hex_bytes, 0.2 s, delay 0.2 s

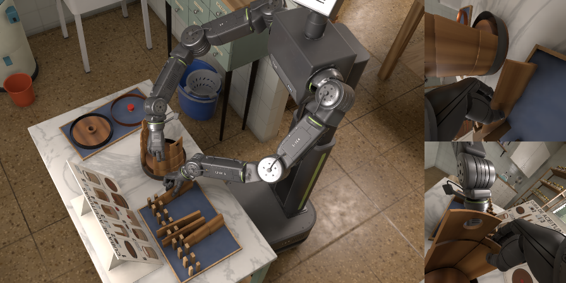R -113 1470 960, 4 99 -10, 4 -10 -99, 10, tips 13 26 103, 20 49 105, 5 49 105, -9 36 47, -18 35 43. L -70 1581 866, -25 80 -55, 62 -31 -73, 6, tips 13 -29 106, 20 -48 106, 5 -48 106, -8 -34 55, -18 -33 50. Base. Camera 1637, 5 82 58, 100 -6 0

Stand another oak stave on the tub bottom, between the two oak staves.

8078037B580080080084280080D7F98008008008008008008018047EF8008008007D08227BF800800800FFF7FC8008048008008007FE80E7FE8018007EF7FF7F37F7800800800
